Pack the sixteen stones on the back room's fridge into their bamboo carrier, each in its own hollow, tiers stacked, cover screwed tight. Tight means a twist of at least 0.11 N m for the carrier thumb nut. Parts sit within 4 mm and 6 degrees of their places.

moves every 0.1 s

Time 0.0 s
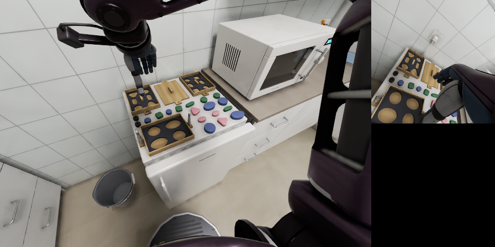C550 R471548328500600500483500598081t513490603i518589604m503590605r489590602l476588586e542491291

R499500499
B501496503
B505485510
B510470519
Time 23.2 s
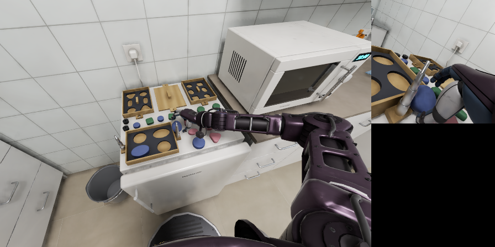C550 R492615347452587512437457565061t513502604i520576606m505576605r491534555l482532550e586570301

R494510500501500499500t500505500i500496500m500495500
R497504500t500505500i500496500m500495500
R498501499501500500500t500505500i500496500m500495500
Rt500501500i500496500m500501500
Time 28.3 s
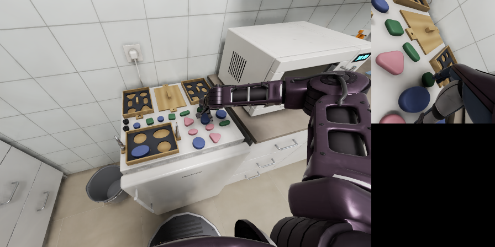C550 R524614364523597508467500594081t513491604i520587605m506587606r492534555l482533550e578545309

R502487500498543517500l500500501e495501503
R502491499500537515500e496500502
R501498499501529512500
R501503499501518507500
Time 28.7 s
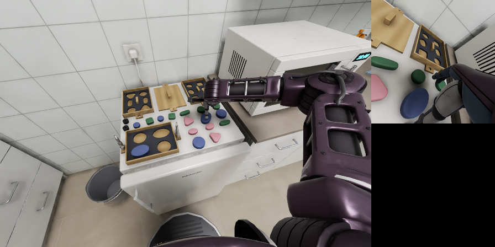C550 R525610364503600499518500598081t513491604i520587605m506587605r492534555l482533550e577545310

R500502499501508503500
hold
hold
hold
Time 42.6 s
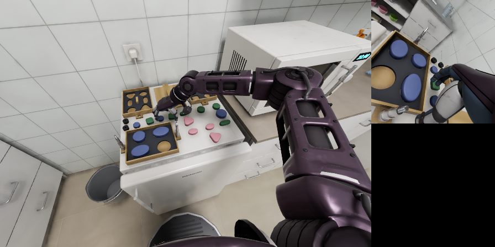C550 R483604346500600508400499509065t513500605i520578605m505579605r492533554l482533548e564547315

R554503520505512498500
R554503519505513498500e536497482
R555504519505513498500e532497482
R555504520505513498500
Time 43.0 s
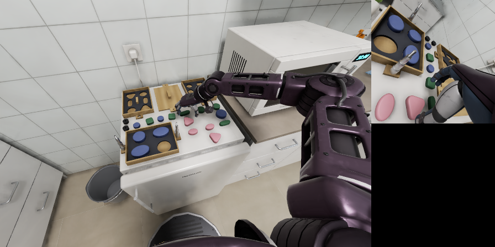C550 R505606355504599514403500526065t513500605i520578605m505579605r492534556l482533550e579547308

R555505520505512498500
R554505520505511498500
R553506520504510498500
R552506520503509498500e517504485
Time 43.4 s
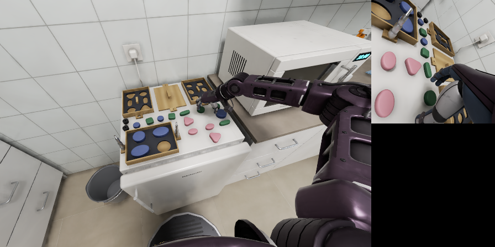C550 R527608364509598519409500541065t513500605i520578605m505579605r492534556l482533550e589549301

R549506518503508498500e513502488
R540505514502506499500
R528504510502504499500
R514502505
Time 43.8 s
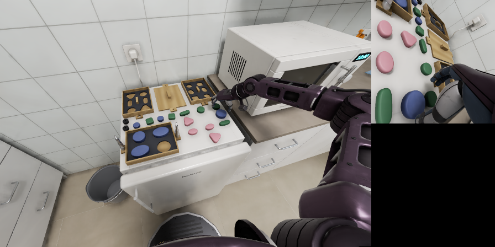C550 R544611370512597521413500549065t513500605i520578605m505579605r492534556l482533550e593551297

hold
hold
R499499499
hold
R499504500
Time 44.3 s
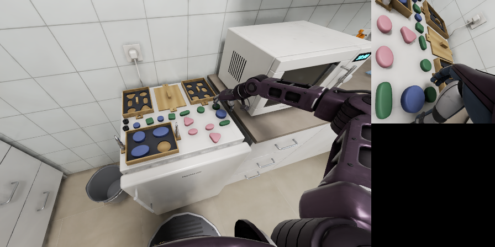C550 R545611371512597522413500549065t513500605i520578605m505579605r492534556l482533550e594551297

R499511500
R499519499
R499523499
R499521499t500505500i500496500m500495500
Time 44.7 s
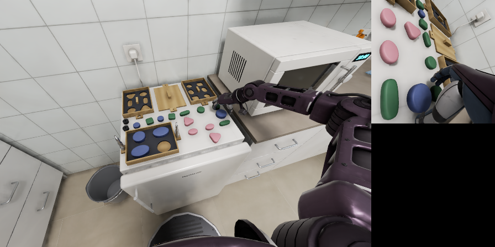C550 R545617371512597522413500549065t513500605i520578605m505579605r492534556l482533550e593554298

R499515499
R499509499i500496500m500495500
Rt500504500i500496500m500495500
Rt500504500i500496500m500495500
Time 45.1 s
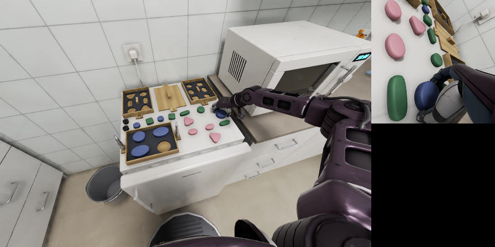C550 R545622371512597522413500549055t513505605i520573605m505573605r492534556l482533550e592556298

Rt500504500i500496500m500495500
Rt500504500i500495500m501500500
Rt500502500i500499500m500499500
Rt500508500i499497500m500496499r500500498l500500499
Rt500514499i499495500m500493499l500500498
Rt501516499i499493500m500492499r500500497
Rt501516498i500492499m500491498l500500498
Rr500500498l501500498
Rr500500498
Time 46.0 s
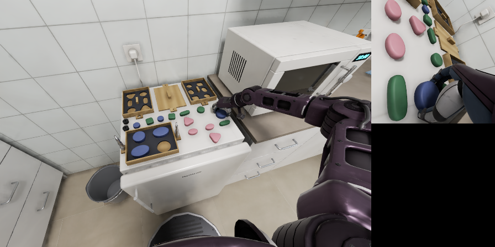C550 R545622371512597522413500549049t513509605i520570605m505570605r492534553l482533548e592556298

Rm500492499r500500498l500500498
hold
Rr500500498l500500498
hold
Rr500500498l500501498
R498497498
R498487495
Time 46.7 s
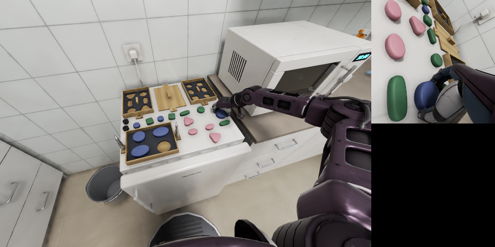C550 R545622371512597522413500549049t513509605i521570605m506569605r492533549l482534544e592556298

R497476490r499501499l500501499
R490466478500499500500
R481463467500498500500
R472465461500497500500e510482488
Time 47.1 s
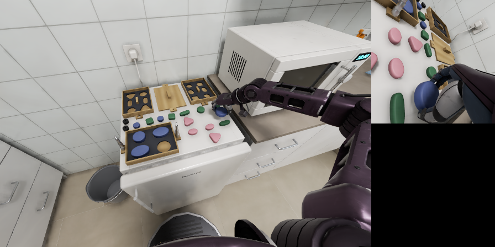C550 R540609362512597522412500548049t513509605i521570605m506569605r491534548l482535543e597551294

R466470460499497500500r500501499e506485492
R461475460499497500500e502487497
R457479461499496500500
R454482462500496500500
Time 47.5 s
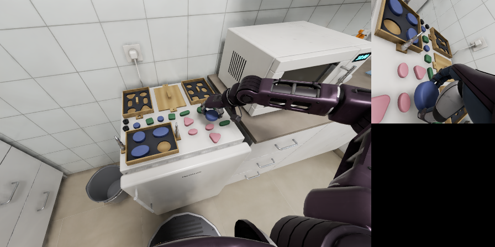C550 R525600346511597523410500544049t513509605i521570605m506569605r492535547l482535543e597546292

R453486463500496500500
R452490464500496500500
R450493465499496500500e474492524
R449497467499496500500e465494528
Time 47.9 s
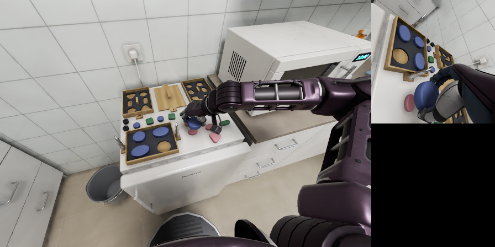C550 R506596332510597523408500539049t513509605i521570605m506569605r492535547l482535543e590543300

R448501469500496500500e462495529
R448508472500496500500
R449515475500497500500
R454525484499497500500
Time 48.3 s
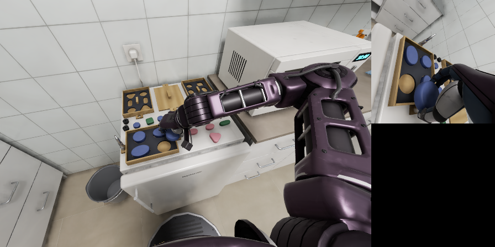C550 R488599323509597524406501535049t513509605i521570605m506569605r492535547l482535543e572543312

R462533493500497501500
R476533502
R488527506
R496515505500499500500
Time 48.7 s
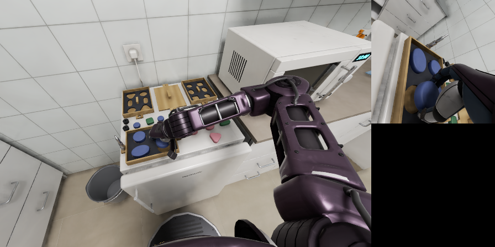C550 R477611322508597523405500533049t513509605i521570605m506569605r492535547l482535543e560553317

R499505501
Rt502516498r500501500
hold
hold
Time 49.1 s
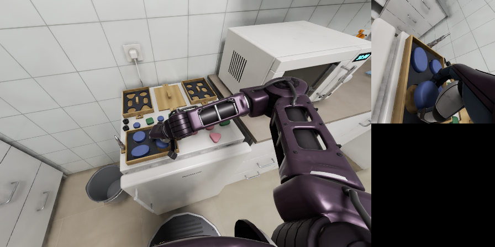C550 R477613323508597523405500532048t514509605i521570605m506569605r492536547l482535543e560554317

R499509499
R499518499t500512499i499494500m499494499e496510500
R499520499t500504500i500498500m500498500
R499514500t500499500i500501500m500501500
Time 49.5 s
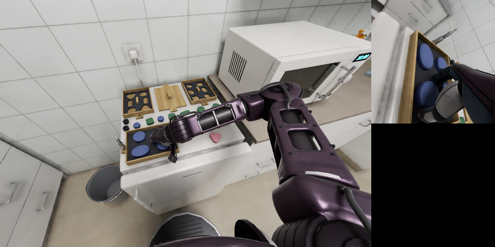C550 R477618323508597523405500532049t514508605i520571605m505570605r492536547l482535543e559557317

R499508499t500497500i500503500m501503500
Rt500495500i500505500m500505500
hold
Ri501505500
Rt500499500i501505500
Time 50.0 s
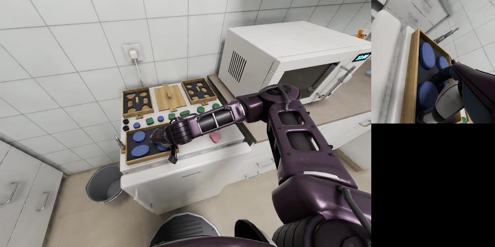C550 R477620323508597524405500532058t514503605i520573605m505575606r492536547l482535543e559559317

R499495500i501505500
R499484499500498499500i501505500
R500476499500487499500i500501500r500500501l500500501
R501477498500471499500t499500500i499498500r500499504l500499503
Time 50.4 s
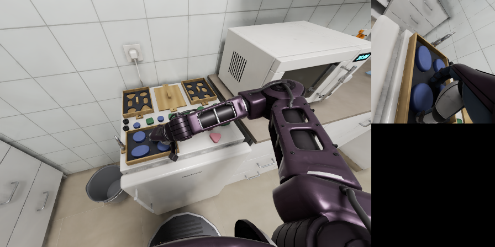C550 R477615323507597524403500526061t514503605i521578605m505575605r492536547l482535543e561554317

R501480499500465500500t499501500r500499503
R500483500500469501500r500499505l500498504
R499487501500479501500i500499500r500500503l500500503e499470497
R499493500500490500500r500501503
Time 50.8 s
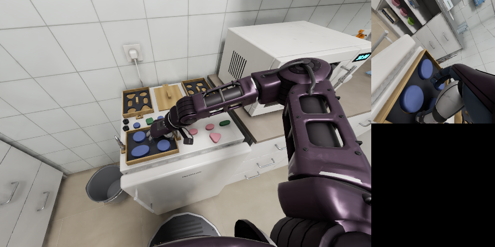C550 R477609323497597525401500487060t513503605i520576605m505575605r492535552l482533547e562541315

Rr500500502l500500501
Rl500500501
hold
Rr500499501
Rl501499501
hold
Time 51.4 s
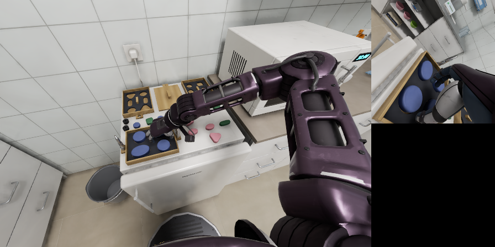C550 R477608323496597525402500482059t513503605i520575605m505575605r492534555l482534549e562539315

R499501499
hold
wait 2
R500499499
R501499499 B500500502
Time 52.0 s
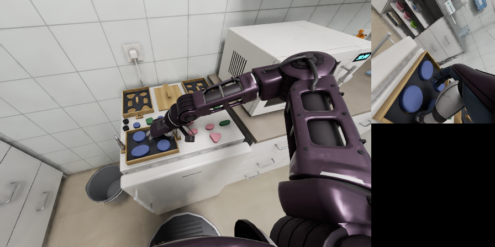C550 R477608323496597525402500482059t513503605i520575605m505575605r492534555l482533550e562539315

R503500500500501500500 B500500504
R504500500 B500500506
R505500501500502500500 B500500507
R506499501500502500500 B500500509
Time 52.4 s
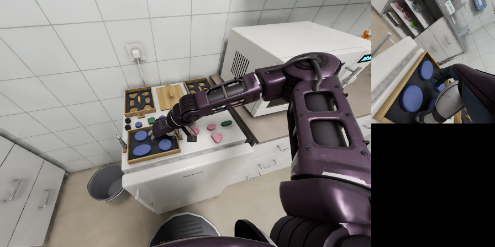C550 R479608323496597525401500484059t513503605i520575605m505575605r492534555l482533550e564539315

R508500501500503500500 B500500511
R509500501500503500500 B500500513
R511500501500503500500 B500500514
R512500501500503500500 B500500515
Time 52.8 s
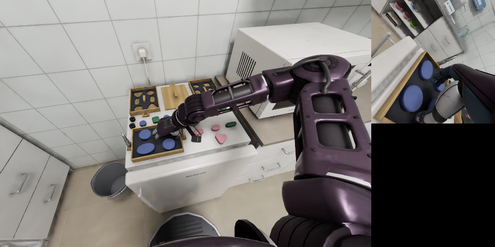C550 R483608324497597525401500488059t513503605i520575605m505575605r492534555l482533550e568540313

R513500501500504500500 B500500517
R514500501500504499500 B500500519
R515499501500504499500 B500500520
R515499502500504500500 B500500521
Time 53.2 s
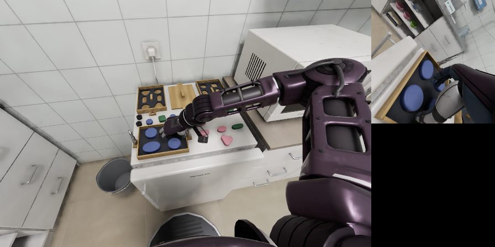C550 R488608325499597525400500493059t513503605i520575605m505575605r492534555l482533550e573540311

R517499501500505500500 B500500522
R518500501500505500500 B500500523
R518500500500505500500 B500500523
R518500500500505500500 B500500524
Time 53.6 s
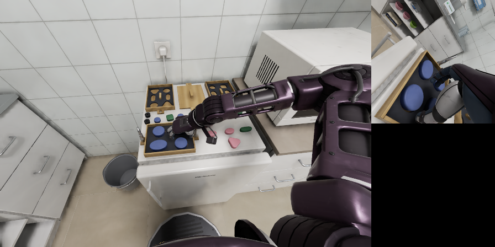C550 R497608326500597525400500501059t513503605i520575605m505575605r492534555l482533550e581541306

R519499500500506499500 B500500525
R519499500500506499500 B500500525
R520500499500506500500 B500500526
R520500499500505500500e516500486 B500500525
